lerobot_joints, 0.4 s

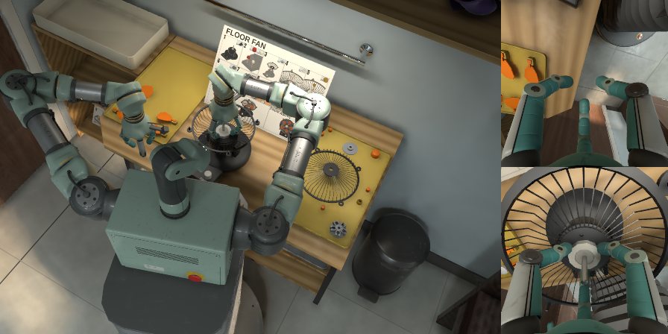R joints 96 15 -94 95 -118 105 19, 485 -14 900, 0 0 -100, -89 -45 0, 44, tips 0 -30 147, 26 15 146, -26 15 146. L joints 109 53 -107 135 -113 97 -103, 357 226 910, 0 0 -100, -89 -45 0, 41, tips 0 28 147, 25 -14 146, -24 -14 146. Torso joints 292. Base. Camera -461 -213 2167, 54 6 -84, 18 -98 5
{"right_j1.pos": 95.8, "right_j2.pos": 15.1, "right_j3.pos": -94.2, "right_j4.pos": 94.7, "right_j5.pos": -117.7, "right_j6.pos": 104.9, "right_j7.pos": 19.3, "right_grip.pos": 31, "right_thumb_x.pos": 0.0, "right_thumb_y.pos": -29.8, "right_thumb_z.pos": 146.6, "right_index_x.pos": 25.8, "right_index_y.pos": 15.1, "right_index_z.pos": 146.3, "right_middle_x.pos": -25.8, "right_middle_y.pos": 14.9, "right_middle_z.pos": 146.2, "left_j1.pos": 109.3, "left_j2.pos": 52.7, "left_j3.pos": -107.1, "left_j4.pos": 134.8, "left_j5.pos": -112.5, "left_j6.pos": 96.8, "left_j7.pos": -103.0, "left_grip.pos": 29, "left_thumb_x.pos": 0.0, "left_thumb_y.pos": 28.4, "left_thumb_z.pos": 146.7, "left_index_x.pos": 24.6, "left_index_y.pos": -14.2, "left_index_z.pos": 146.5, "left_middle_x.pos": -24.2, "left_middle_y.pos": -14.1, "left_middle_z.pos": 146.3, "t1.pos": 292.2, "forward.pos": 0.0, "left.pos": 0.0, "turn_left.pos": 0.0}

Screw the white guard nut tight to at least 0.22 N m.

{"right_j1.pos": 90.3, "right_j2.pos": 15.1, "right_j3.pos": -86.5, "right_j4.pos": 94.8, "right_j5.pos": -127.5, "right_j6.pos": 114.6, "right_j7.pos": 77.5, "right_grip.pos": 20, "right_thumb_x.pos": 0.0, "right_thumb_y.pos": -14.0, "right_thumb_z.pos": 140.4, "right_index_x.pos": 8.3, "right_index_y.pos": 5.0, "right_index_z.pos": 138.8, "right_middle_x.pos": -10.3, "right_middle_y.pos": 4.2, "right_middle_z.pos": 139.2, "left_j1.pos": 109.1, "left_j2.pos": 52.8, "left_j3.pos": -107.2, "left_j4.pos": 134.8, "left_j5.pos": -112.8, "left_j6.pos": 96.6, "left_j7.pos": -102.8, "left_grip.pos": 28, "left_thumb_x.pos": 0.0, "left_thumb_y.pos": 28.4, "left_thumb_z.pos": 146.7, "left_index_x.pos": 24.7, "left_index_y.pos": -14.4, "left_index_z.pos": 146.4, "left_middle_x.pos": -24.4, "left_middle_y.pos": -14.1, "left_middle_z.pos": 146.3, "t1.pos": 294.0, "forward.pos": 0.0, "left.pos": 0.0, "turn_left.pos": 0.0}
